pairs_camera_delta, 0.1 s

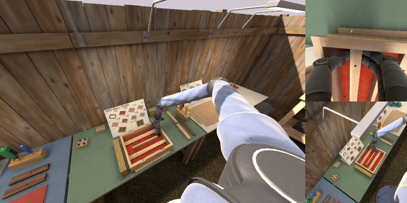R 26 302 1070, -8 75 65, 46 61 -64, 31, tips 0 -28 177, 15 26 178, -15 26 178. Base. Camera 930, 0 -80 -60

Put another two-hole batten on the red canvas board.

position x=+0 y=+0 z=+0 rotation rx=+0.0 ry=-0.1 rz=+0.1 grip=+5 thumb thumb_x=+0 thumb_y=-2 thumb_z=+0 index index_x=+0 index_y=+2 index_z=+0 middle middle_x=+0 middle_y=+2 middle_z=+0 | base forward=+0 left=+0 turn_left=+0.0
